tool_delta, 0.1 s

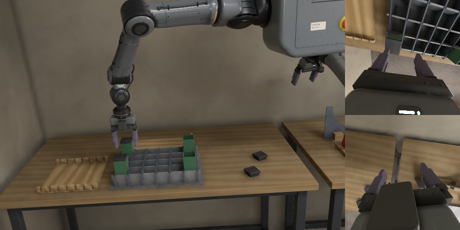R 607 452 1600, -11 90 42, 95 -2 30, 94. L -232 563 1239, 0 100 1, 100 0 1, 68. Base. Camera 742, -3 34 94, 100 8 0

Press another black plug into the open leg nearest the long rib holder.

R500500500 L499551503499500496500
